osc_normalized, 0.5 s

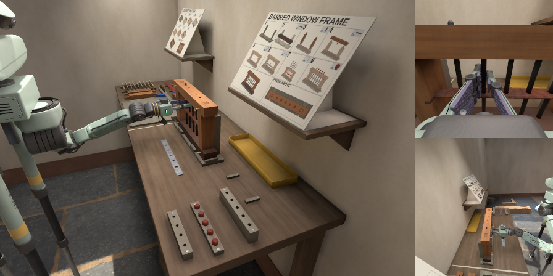R 794 241 183, 100 1 0, 1 -100 0, 9. Base. Camera 444 -871 622, 33 81 -48, 93 -38 0

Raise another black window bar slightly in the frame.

[-0.012, 0.001, 0.074, 0.000, 0.047, -0.001, 1.00, 0.000, 0.000, 0.000]
